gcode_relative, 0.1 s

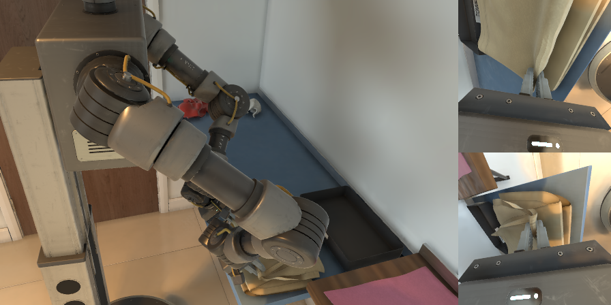R 399 -167 60, 60 8 -79, -79 -9 -61, 10. L 374 35 61, 61 8 -79, -79 -10 -61, 8. Base. Camera 126 -832 924, 20 81 -56, 98 -21 5

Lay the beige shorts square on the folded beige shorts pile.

T1 G91 G1 X-2.2 Y-0.4 Z-1.3 A-0.1 B0.2 C0.0 S5.2
T2 G91 G1 X-1.8 Y-0.2 Z-1.3 A0.0 B0.0 C0.0 S4.1
